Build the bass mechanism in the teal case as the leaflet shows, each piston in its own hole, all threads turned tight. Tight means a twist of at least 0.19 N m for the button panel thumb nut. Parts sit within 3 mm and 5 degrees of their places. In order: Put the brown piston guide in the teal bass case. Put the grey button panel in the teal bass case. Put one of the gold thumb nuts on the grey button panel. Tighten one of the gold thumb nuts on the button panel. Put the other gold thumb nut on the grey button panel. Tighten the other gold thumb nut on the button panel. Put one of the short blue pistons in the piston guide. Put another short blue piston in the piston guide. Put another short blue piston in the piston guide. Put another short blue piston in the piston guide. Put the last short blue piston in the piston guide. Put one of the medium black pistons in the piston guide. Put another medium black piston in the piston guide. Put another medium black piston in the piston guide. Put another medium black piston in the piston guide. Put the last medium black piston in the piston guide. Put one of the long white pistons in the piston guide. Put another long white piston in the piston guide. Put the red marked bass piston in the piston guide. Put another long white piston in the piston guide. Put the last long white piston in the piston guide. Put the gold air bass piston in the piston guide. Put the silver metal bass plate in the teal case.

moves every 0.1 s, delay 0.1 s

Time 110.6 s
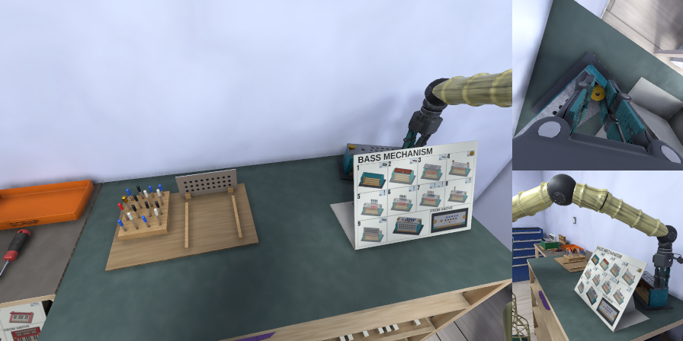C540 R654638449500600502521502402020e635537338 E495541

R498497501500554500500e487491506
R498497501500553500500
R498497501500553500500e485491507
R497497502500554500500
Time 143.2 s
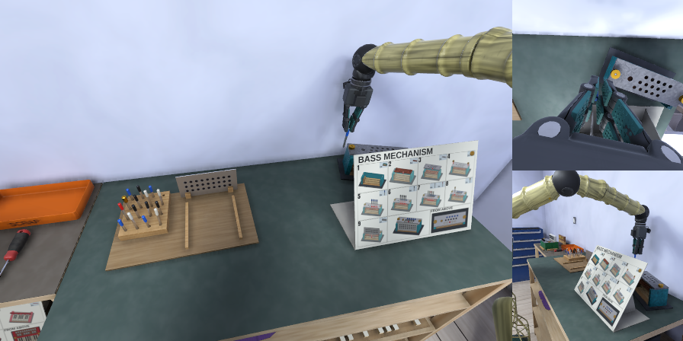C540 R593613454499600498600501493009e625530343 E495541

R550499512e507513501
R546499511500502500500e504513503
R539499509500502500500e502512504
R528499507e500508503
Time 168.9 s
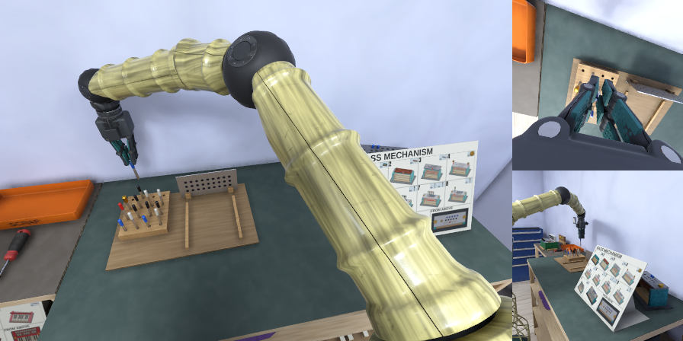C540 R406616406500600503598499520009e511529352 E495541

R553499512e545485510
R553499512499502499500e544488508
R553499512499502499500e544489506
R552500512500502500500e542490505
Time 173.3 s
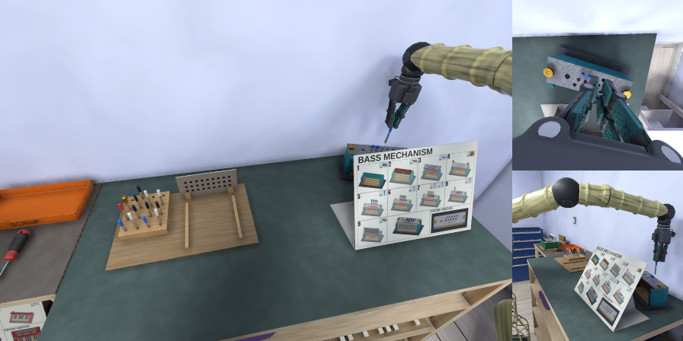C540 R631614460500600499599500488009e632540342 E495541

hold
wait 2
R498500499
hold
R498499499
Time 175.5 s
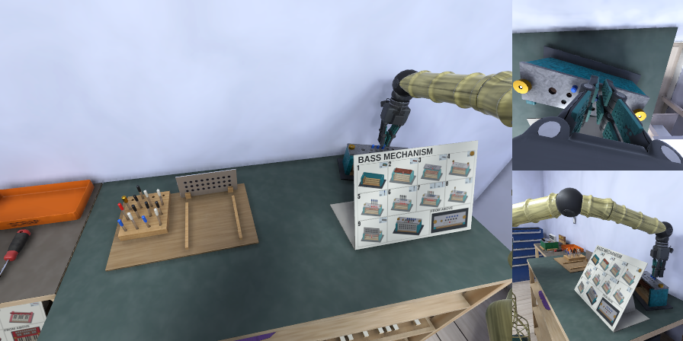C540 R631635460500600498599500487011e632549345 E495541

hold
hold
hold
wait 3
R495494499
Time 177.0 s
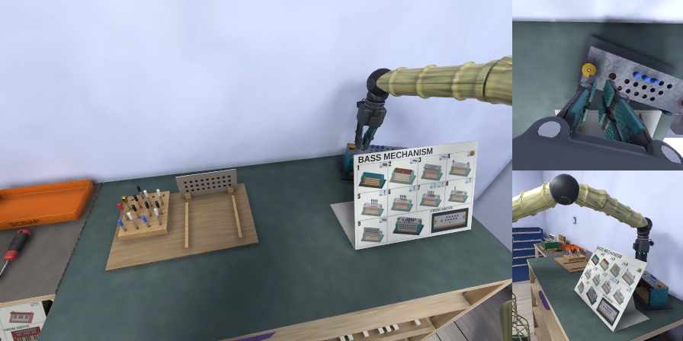C540 R600630448500600499600499492015e633537340 E495541

R440501478500497500500e490487502
R440502477500497501500e487487504
R440501478500498501500e484487506
R441501478500498500500e482489507
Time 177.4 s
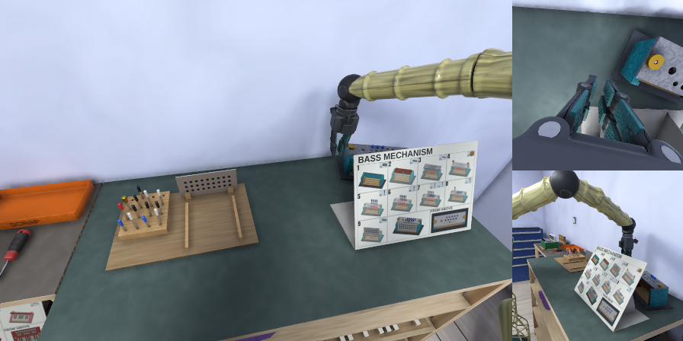C540 R574631438501600500600499497015e628531340 E495541

R440501477500497500500e479490509
R440501477499497501500e476490510
R440501478500497501500e474490511
R440501478500497500500e472491511
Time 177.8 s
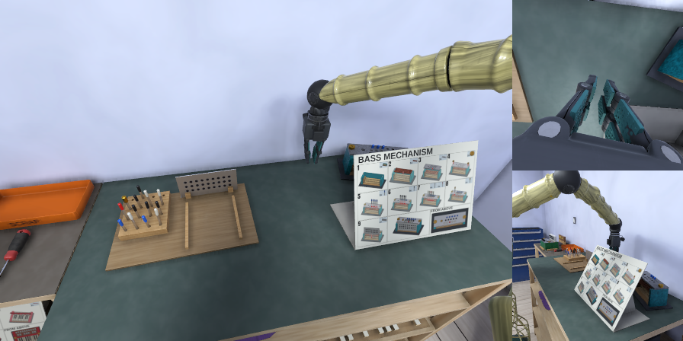C540 R545632426501600500600499501015e616524345 E495541

R441501478500498500500e470491511
R441501478500498501500e468492511
R440501477500497501500e465492511
R441502477500497500500e464494511
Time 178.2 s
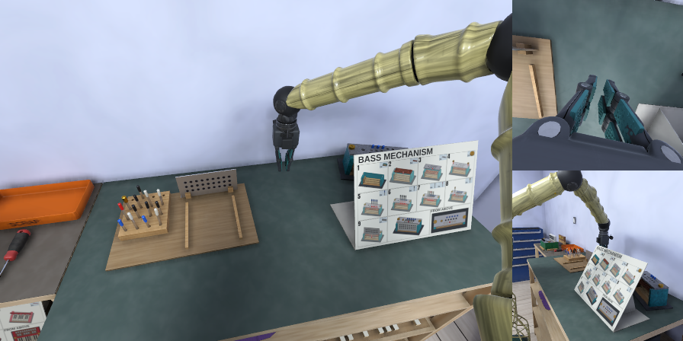C540 R519633416501600501600499505015e601520350 E495541

R440502477500497500500e462495511
R440501478500497501500e460495510
R441502478500497501500e459496509
R440502477500497500500e457497508
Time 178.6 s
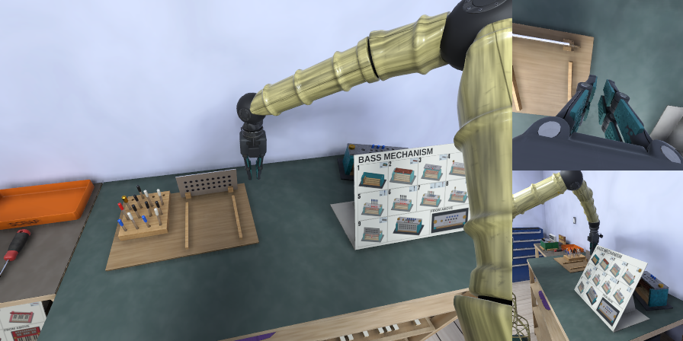C540 R493634405501600501600499510015e583518354 E495541

R441502477501498500500e456499507
R441501478501498501500e456499505
R441501477500497501500e454500504
R441501478500497500500e453502503
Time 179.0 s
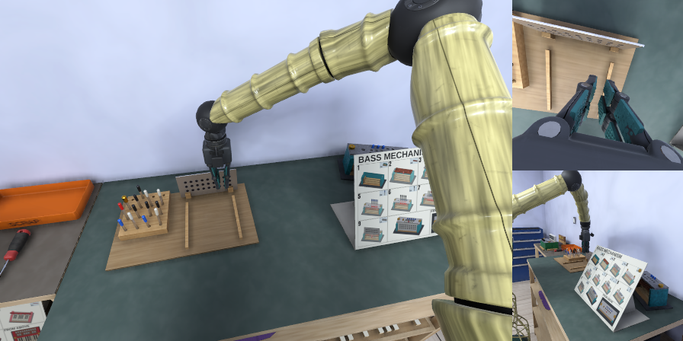C540 R470635396501600502599499513015e568517356 E495541

R441501478500497500500e452504502
R441502477500497501500e453505500
R441502477501497501500e452506498
R441502477e451508496
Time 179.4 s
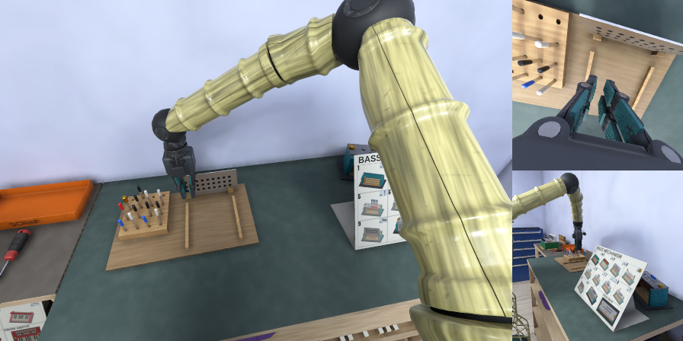C540 R444636386501600501598499517015e546519356 E495541

R442501478500498500500e452508494
R448501480500497500500e457509494
R457501483e465508494
R471501488501499501500e476506495
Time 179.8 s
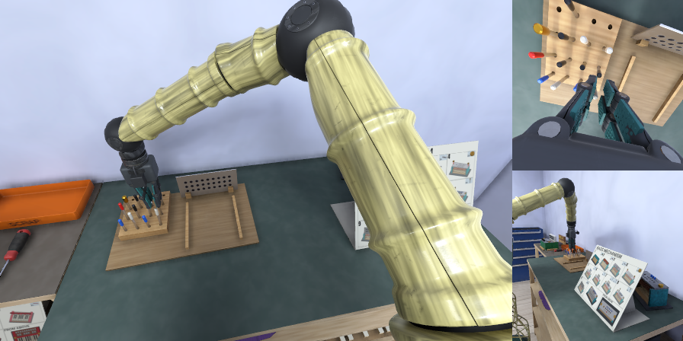C540 R421636377502600502598498521015e525522354 E495541

R482500493
R492500497500499501500
hold
hold
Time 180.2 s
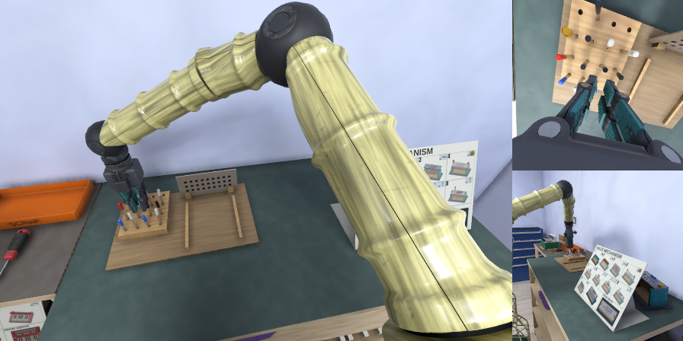C540 R413636374501600502598499522015e517524352 E495541

hold
hold
hold
R501500500
R502500501
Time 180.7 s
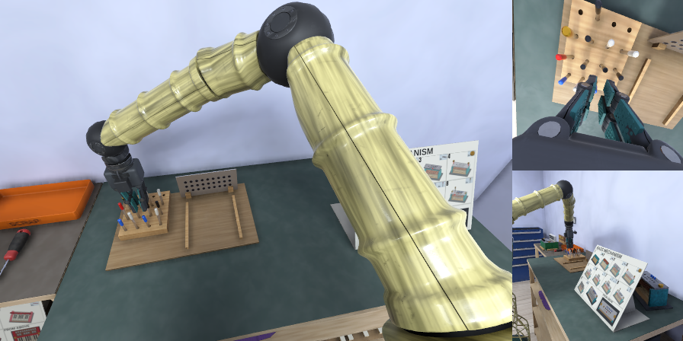C540 R414636374501600502598499522015e517524352 E495541

hold
hold
hold
R499504498
R499508496
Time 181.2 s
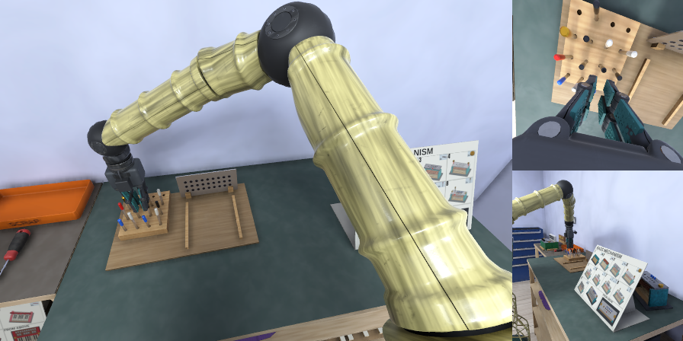C540 R414636374501600502598499522015e518524352 E495541

R498514496
R498517497
R499515498
R500511499e498507503
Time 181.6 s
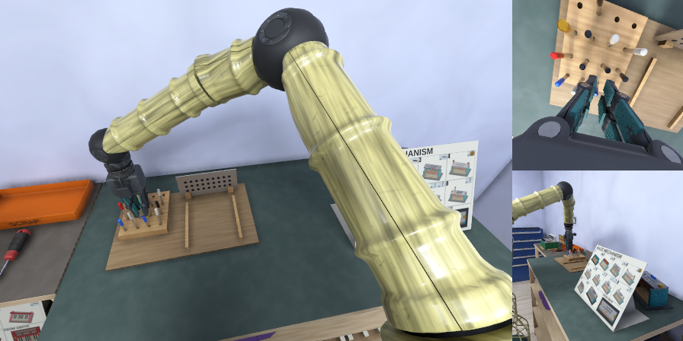C540 R413642373501600502598499522015e516526353 E495541

Re500505503
R500502500
hold
R500500499500500500493
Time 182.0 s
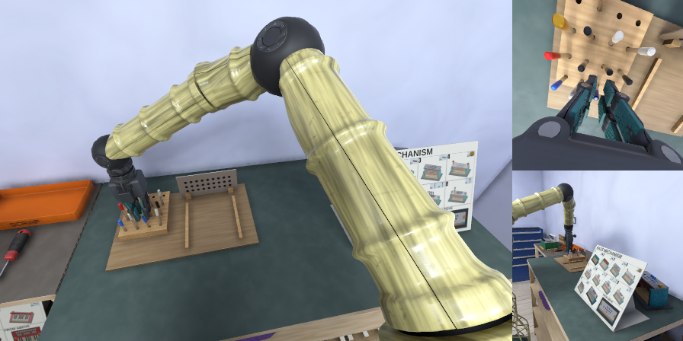C540 R413646373501600502598499522015e515529353 E495541

hold
hold
hold
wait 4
R500493500
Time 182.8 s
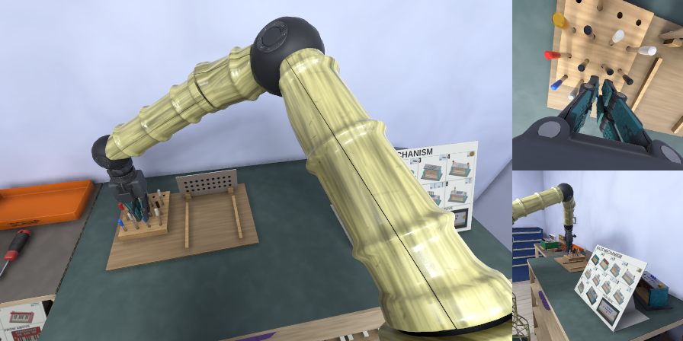C540 R413646372501600502598499522009e515529353 E495541

R500485500
R500474500
R501464500e509483495
R504455502e515480495
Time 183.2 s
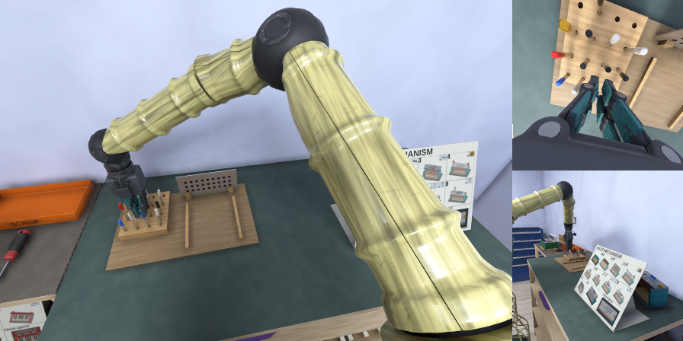C540 R413637372501600502598499522009e518523351 E495541

R510453504e519478495
R520459508500501500500e525478496
R530470512e532482499
R540481515499502500500e538486502
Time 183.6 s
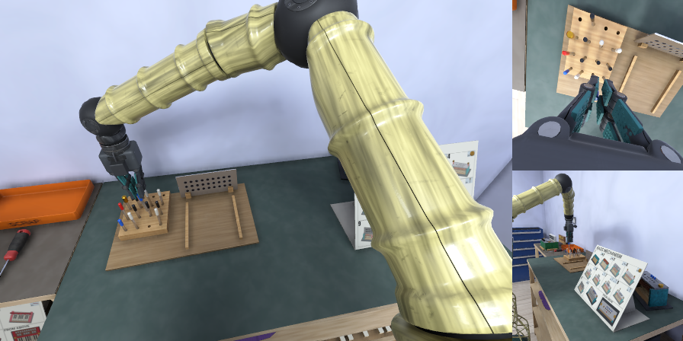C540 R420618375500600503598499521009e529513350 E495541

R547490518499502500500e542490503
R550495519499502500500e543493503
R550497518499503499500e542495502
R549496518e542496501
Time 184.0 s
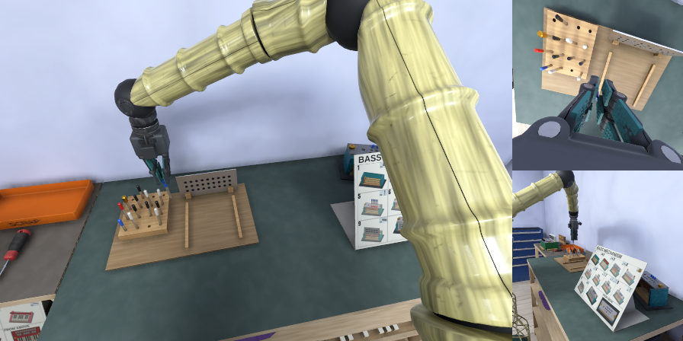C540 R437614382500600502598500519009e543510351 E495541

R549497518500502500500e542497500
R550497519500502500500e542497498
R551496519500502500500e541498497
R550497518500503499500e540499496
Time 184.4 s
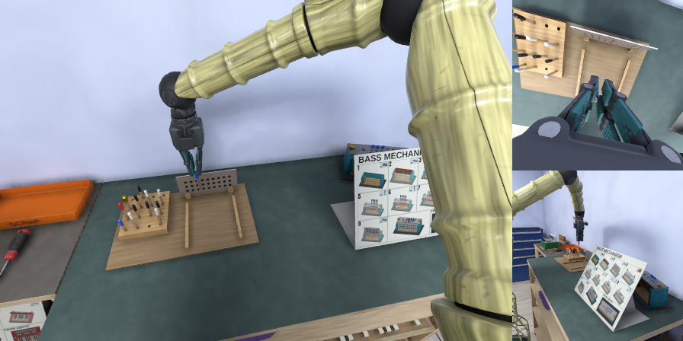C540 R462613391500600502599500515009e567508351 E495541

R549497518499503499500e539501496
R549497518499502500500e539502495
R550497519500502500500e538502493
R550497518500502500500e536503492
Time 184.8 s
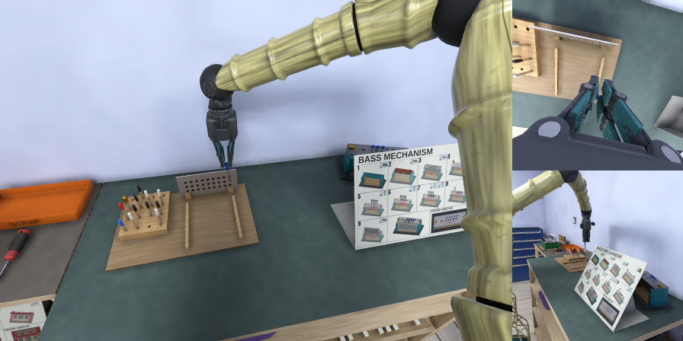C540 R484612400499600501599500511009e585509349 E495541

R549497518500502499500e536504492
R549496519500502499500e534505492
R550497519500502500500e533505490
R550497518500503500500e532505490
